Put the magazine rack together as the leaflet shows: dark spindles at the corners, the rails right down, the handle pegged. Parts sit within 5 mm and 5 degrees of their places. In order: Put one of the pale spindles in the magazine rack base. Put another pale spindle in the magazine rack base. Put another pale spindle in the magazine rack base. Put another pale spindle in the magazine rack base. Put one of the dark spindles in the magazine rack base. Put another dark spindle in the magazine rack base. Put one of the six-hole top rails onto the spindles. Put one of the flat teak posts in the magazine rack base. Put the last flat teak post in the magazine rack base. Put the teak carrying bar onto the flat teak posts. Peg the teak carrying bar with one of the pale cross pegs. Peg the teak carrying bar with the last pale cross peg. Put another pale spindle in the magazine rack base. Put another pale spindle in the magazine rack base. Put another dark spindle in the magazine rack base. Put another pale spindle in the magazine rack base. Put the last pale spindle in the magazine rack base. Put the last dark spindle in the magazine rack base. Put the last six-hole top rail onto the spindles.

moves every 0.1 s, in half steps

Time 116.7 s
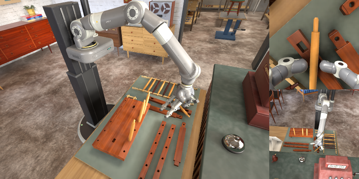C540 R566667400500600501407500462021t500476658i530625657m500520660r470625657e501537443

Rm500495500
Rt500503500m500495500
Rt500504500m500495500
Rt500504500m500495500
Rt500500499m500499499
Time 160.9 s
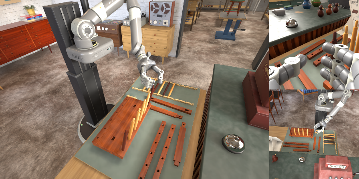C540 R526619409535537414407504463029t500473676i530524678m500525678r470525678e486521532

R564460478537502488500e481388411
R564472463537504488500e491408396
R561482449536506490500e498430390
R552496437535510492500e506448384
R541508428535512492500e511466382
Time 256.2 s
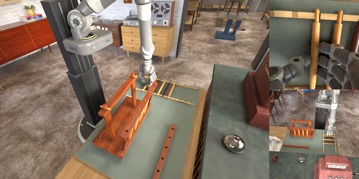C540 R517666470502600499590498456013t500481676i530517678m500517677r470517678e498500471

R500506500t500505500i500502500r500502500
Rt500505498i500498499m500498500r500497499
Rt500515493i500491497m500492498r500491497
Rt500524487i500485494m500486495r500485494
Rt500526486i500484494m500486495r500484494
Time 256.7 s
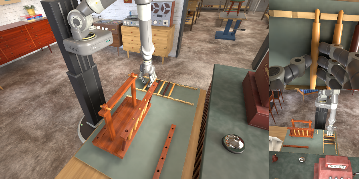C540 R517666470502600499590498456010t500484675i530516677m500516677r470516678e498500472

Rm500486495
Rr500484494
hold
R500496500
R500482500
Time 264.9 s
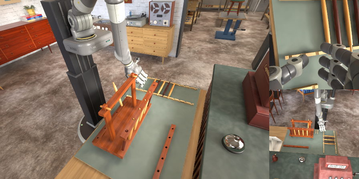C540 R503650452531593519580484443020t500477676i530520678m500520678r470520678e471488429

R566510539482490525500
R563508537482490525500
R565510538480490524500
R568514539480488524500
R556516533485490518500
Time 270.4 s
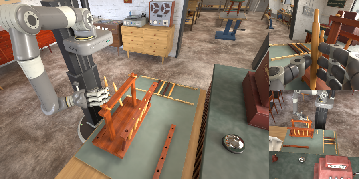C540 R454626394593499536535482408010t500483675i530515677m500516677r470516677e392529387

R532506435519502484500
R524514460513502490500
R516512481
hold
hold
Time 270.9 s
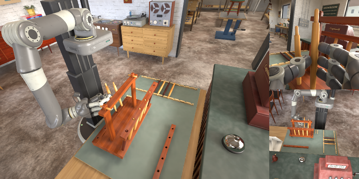C540 R459627384593488535533488406010t500483675i530515677m500516677r470516677e389541386

hold
hold
R501510498
R503518499
R504526500
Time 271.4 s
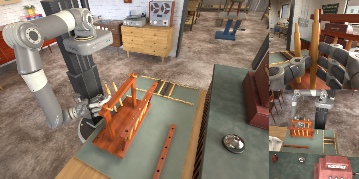C540 R460629384593488534533488406010t500483675i530515677m500516677r470516677e389543386

R505528498
R505526498
R504520500
R502512501
hold
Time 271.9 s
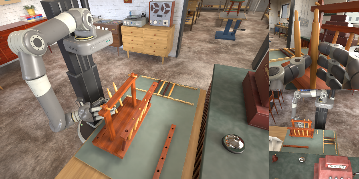C540 R461635384593488534533488406010t500483675i530515677m500516677r470516677e390549386

R500500500
hold
Rt500519491i500489496m500489496r500489496
Rt500507498i500496499m500496499r500496499
R501502498t500499500i500501500m500501500r500501500
Rt500498500i500502500m500502500r500502500
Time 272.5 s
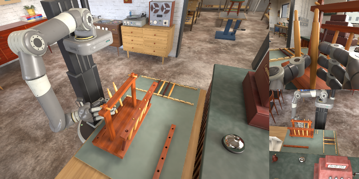C540 R461636384593488534533488406013t500481676i530517678m500517678r470517678e390549386

Rt500497500i500503500m500503500r500503500
Rt500497500i500504500m500504500r500504500
R498500499t500494500i500506500m500506500r500505500
R486502497m500504500r500505500
R472504494
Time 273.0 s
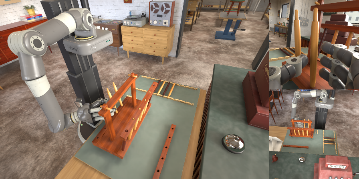C540 R459636383593488534533488406025t500475676i530523678m500523677r470523678e389549386

R461502496499500502500t500498500m500501500
R454500508496498505500
R451496537488498515500
R456494569482496523500t500503500i500497500m500497500r500497500
R468498588479494526500t500506498m500498499
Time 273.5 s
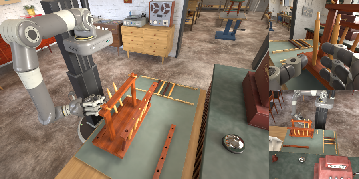C540 R446636393593504536536483408024t500475676i530522678m500522677r470523678e389539387

R482504596476494527500t500503500m500498500
R501510597476492529500t500507498i500497499m500497500r500497499
R519514595476490529500t500514495i500493498m500493499r500493498
R536518589476490529500t500501500i500499500m500501500r500499500
R551522584478490530500t500495502i500502501m500502501r500502501
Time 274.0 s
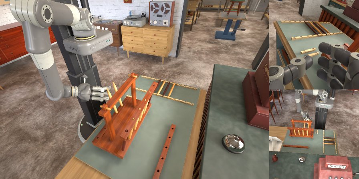C540 R451641419586536536547474416011t500484673i530518677m500519677r470518677e409520387

R564524578478488530500
R573524571478488530500
R582522566478488530500t500497501e623454537
R588520560478488530500e626452551
R592520555478490530500e623450565
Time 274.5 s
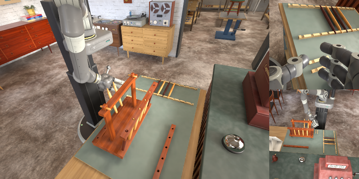C540 R473648437567566534563473427020t500478676i530520678m500521678r470520678e441508395

R594516551478490530500e621450581
R595512548478490528500e604448586
R597512542478490528500e575452578
R596510540478490528500e560456577
R597508538478490528500e560462583
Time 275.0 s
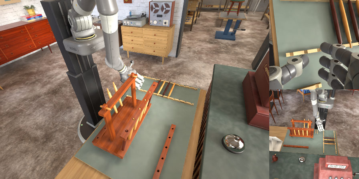C540 R499653449543587524577478440021t500477676i530520678m500521678r470520678e466496417

R596506535478490530500e561468590
R594504534478490530500e565476598
R585502531480490529500e568484608
R578500526480490529500
R577502523479492526500
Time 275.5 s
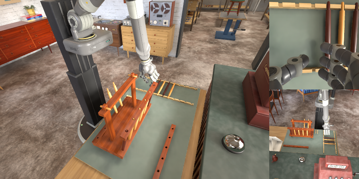C540 R523654458516598509587491451021t500477676i530520678m500521678r470521678e484491443

R577506523479492526500
R562508518483494521500
R541510510489496513500
R521510502493498506500
hold
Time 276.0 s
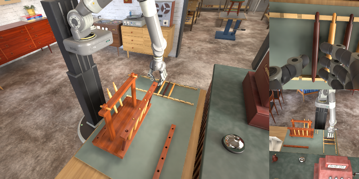C540 R534656462501600499589499455021t500477676i530520678m500521678r470521678e494496459

hold
hold
R500512500
R501524498
R501534498
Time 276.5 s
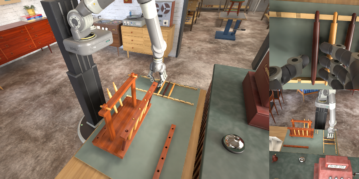C540 R535660461501600499589498455021t500477676i530520678m500521678r470521678e496499460

R501540498
R500532500501498498500
R500520500t500504500i500497500m500496500r500497500
R501512498t500505500i500496500m500496500r500496500
Rt500505500i500496501m500496501r500497501
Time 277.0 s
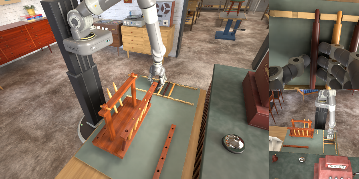C540 R535666461502600499590497456013t500480676i530517677m500516677r470516677e499504460

Rt500505500i500501501m500502501r500501501
Rt500505498i500499500m500499500r500499500
Rt500516493i500493497m500493497r500494497
Rt500525487i500487494m500487494r500488494
Rt500526486i500486494m500486494r500487494
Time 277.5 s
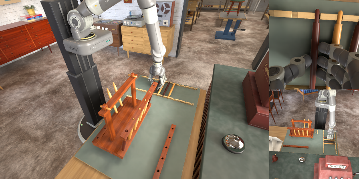C540 R535666461502600499590497456009t500483675i530515677m500515677r470515677e499504460

Rt500527486i500486494m500485494r500486495
Rt500526487
hold
R500502500
R500488500
R498472499502502501500
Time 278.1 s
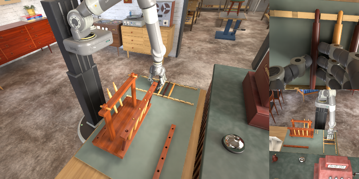C540 R535665461502600499590498456008t500484675i530515677m500515677r470515677e498504460

R487454495504504495500
R475446486508506490500
R460454480514510482500
R449468476518514475500
R443478476520516471500
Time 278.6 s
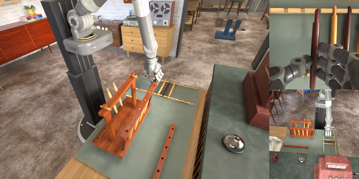C540 R527654458516598508585490448008t500484675i530515677m500515677r470515677e486491448

R440482472520516471500
R434484470520516471500e427500394
R431486467520514469500e428508403
R427486467520514469500e433514414
R421486465519514469500e442520424
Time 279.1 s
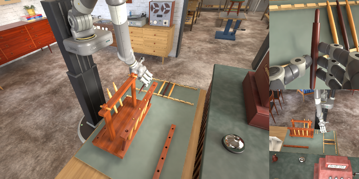C540 R509648449544587520572478434008t500484675i530515677m500515677r470515677e468490423

R418486462519514469500e448528428
R417486459518514470500e439538425
R414484456516514470500e414544413
R414484451516516470500e391550410
R411484446514516469500e377552420
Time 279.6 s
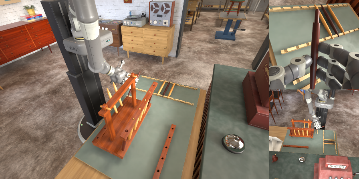C540 R487643438570568523554471421008t500484675i530515677m500515677r470515677e447500402

R412484440512516468500e371552435
R413482436512516468500e370548449
R414482434514516469500e373546463
R418482429512518468500e376544476
R422482425512518470500e383542487
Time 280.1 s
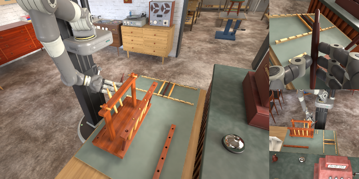C540 R464637419590541516531467411008t500484675i530515677m500515677r470515677e412512390

R428482420511520472500e390538496
R434482416509520471500
R441482415509520471500
R445482410510522474500
R453484405510524474500
